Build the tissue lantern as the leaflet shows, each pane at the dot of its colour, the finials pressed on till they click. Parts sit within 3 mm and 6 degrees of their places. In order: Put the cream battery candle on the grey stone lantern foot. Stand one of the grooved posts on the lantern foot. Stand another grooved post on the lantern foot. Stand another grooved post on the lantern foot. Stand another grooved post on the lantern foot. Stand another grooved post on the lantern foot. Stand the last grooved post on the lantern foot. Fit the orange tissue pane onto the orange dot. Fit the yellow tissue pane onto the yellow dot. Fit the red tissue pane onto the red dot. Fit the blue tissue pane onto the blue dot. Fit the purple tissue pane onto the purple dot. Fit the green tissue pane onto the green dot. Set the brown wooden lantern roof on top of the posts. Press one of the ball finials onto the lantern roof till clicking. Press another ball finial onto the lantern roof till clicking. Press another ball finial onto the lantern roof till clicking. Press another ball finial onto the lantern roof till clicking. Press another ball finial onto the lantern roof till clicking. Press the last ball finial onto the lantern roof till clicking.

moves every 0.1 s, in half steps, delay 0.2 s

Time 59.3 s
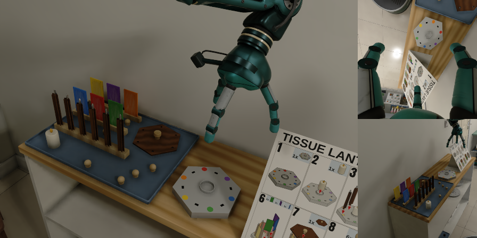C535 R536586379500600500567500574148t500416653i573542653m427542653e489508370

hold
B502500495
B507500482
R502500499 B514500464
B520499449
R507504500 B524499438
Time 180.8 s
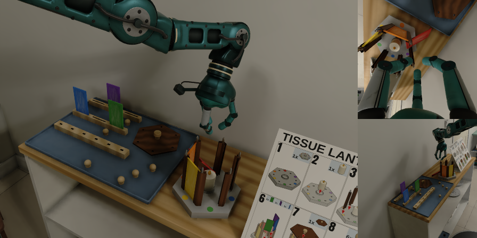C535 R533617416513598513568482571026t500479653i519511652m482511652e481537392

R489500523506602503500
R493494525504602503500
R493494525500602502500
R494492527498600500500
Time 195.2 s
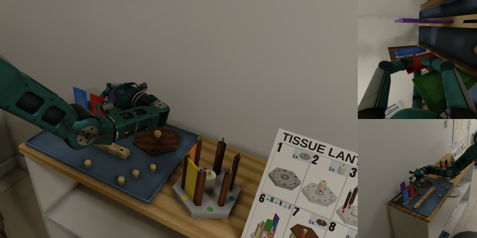C535 R446640471421548538515576437024t500480653i518510653m482510652e449608393

R500452500e498458498
R500446498e496462497
R500454500e498462498
R498462500e500460500
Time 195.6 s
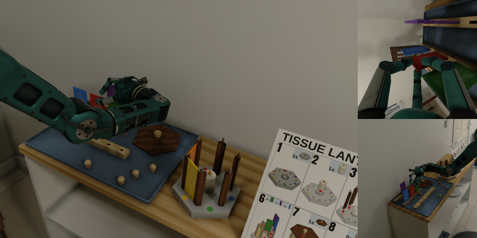C535 R446633471421548538515576437022t500481653i517510652m483510652e448602393

R498462500e500458500
R500466500e502456502
R500482500e504466503
Re502484502
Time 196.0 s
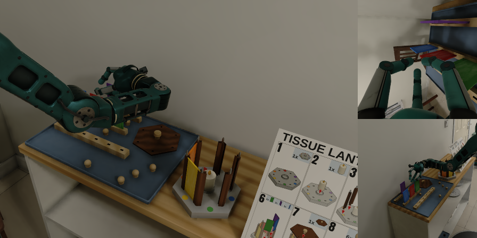C535 R446622471421548538515576437022t500481653i517510652m483510652e448591393

R500500500
hold
hold
R497494504496494485500
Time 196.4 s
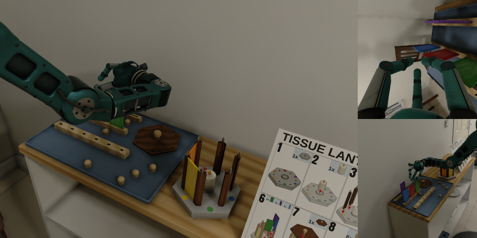C535 R446621471421548538515576437022t500481653i517510652m483510652e449589393

R495490509492484467500t500499500i501500500m499500500
R490486517483476443500
R483488520474474426500
R475496519465484417500
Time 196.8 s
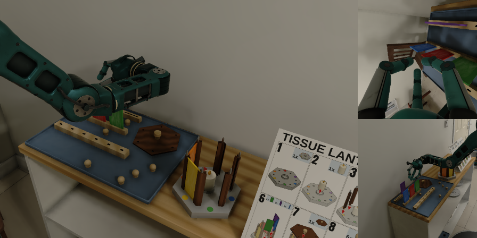C535 R445620472431568526539565435023t500480653i517510652m483510652e447588397

R472504514463500416500
R475512507469518427500
R482520500477528444500
R490530497487526464500
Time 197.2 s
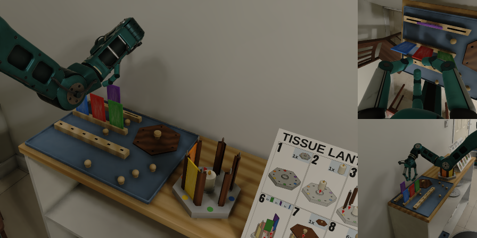C535 R441621475476597504565520427024t500480653i517510652m483510652e439588403

R498530498494516481500
R502520498499508492500
hold
R500502500500500500500
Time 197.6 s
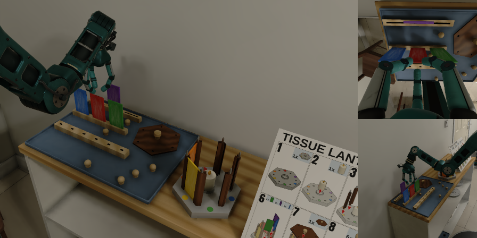C535 R440627474499600498555499416024t500480653i517510652m483510652e429592402

hold
hold
hold
R501502496
R499506494
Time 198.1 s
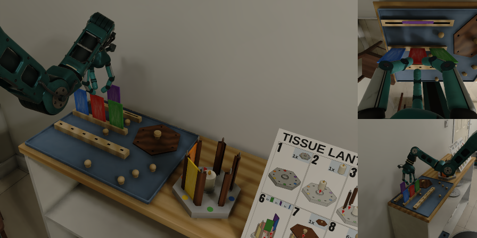C535 R440628474499600498555499416024t500480653i517510652m483510652e429592402

R499516496
R500524498t500503500i498499500m502499500
R500526500t500506500i496498500m504498500
R500520500
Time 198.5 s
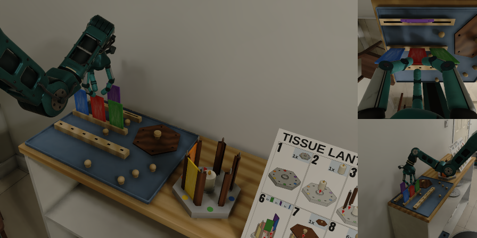C535 R440631473499600498555499416023t500480653i517510652m483510652e428593401

R500512500t500506500i496498500m504497500
R500504500t500506500i496498500m504497500
Rt500506500i496498500m504497500
Rt500506500i496497500m505497500
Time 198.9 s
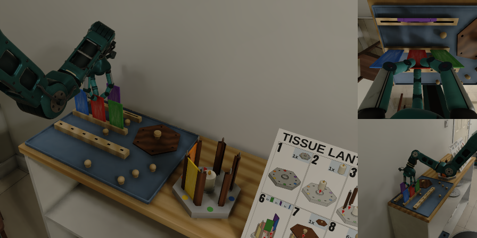C535 R440634473499600498555499416011t500488653i513507652m487507653e428593400

Rt500501500i496497500m501500500
Rt500500499i496497500
Ri495497500
Rt500502499i497498500m503498499
